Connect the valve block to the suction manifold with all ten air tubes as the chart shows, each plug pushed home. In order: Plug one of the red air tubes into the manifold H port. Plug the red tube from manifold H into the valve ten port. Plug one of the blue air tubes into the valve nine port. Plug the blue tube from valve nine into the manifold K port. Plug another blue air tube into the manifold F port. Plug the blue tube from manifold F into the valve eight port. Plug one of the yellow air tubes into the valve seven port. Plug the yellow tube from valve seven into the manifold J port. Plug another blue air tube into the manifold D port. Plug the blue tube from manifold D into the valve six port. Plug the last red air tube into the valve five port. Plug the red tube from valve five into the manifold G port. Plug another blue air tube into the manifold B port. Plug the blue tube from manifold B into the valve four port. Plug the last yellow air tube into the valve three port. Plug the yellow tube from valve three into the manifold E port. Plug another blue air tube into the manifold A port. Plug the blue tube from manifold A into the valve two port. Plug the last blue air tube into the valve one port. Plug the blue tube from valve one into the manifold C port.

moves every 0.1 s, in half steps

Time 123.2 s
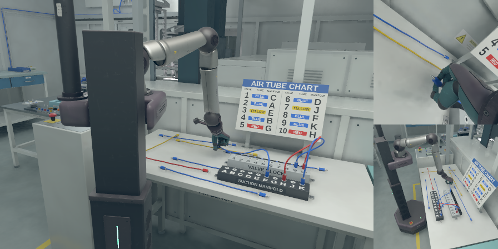C517 R543632569500600500553500585000t519540605i520550606m507544564r490541558l479540553e519495529

Rt501516490i503485490m500501498r500501498
Rt502518489
R499504499t502518488i504484488r500501499l500501499
R499510499t502519487i504483487r499501499
R499520499t502519487
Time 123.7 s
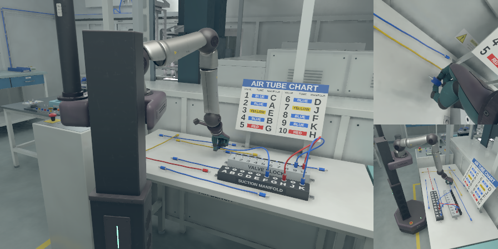C517 R543634569500600500553500585000t518540606i519550607m507545563r490542556l478542551e519496529

R500526497t502520486i504482486r500501499
R500528497
R498522496t503521485i505481485r500501500
R499512499
Ri505481484
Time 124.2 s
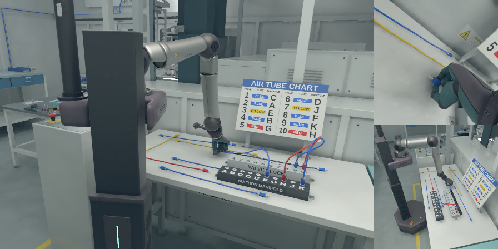C517 R543639569500600500553500585000t518541606i519550607m507545563r490543556l478542551e520501529

Rt503522484i505480484
Rt503522483i505480483
Rt503523483
Ri505479482
Rt502517489i504485488m500499501r500500501l500500501
Rt499499501i499505501m500501504r500497503l501499503
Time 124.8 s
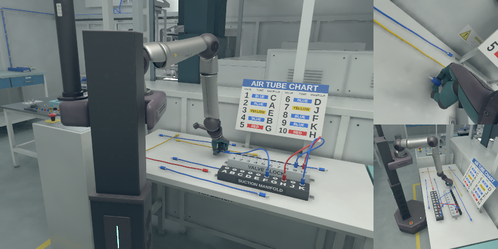C517 R543639569500600500553500585000t518541606i519550607m507545563r490543556l478542551e520501530

Rt497478507i496527506m500499509r500498508l501498507
Rt497471506i496528506m500499510r500498508l500498505
Rt497477504i497525504l500499503
Rt497486500i499512500l500500502
Rt497493500r500500502
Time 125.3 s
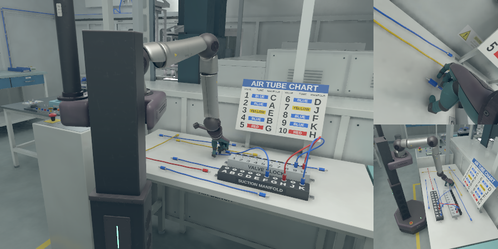C517 R543638569500600500553500585035t514513612i515582613m507544574r490540565l478539558e520501530

Rt498494500i500503500r500500501
Rl501500501
Rt501497500i500500501
Rt503499500
Ri500499500
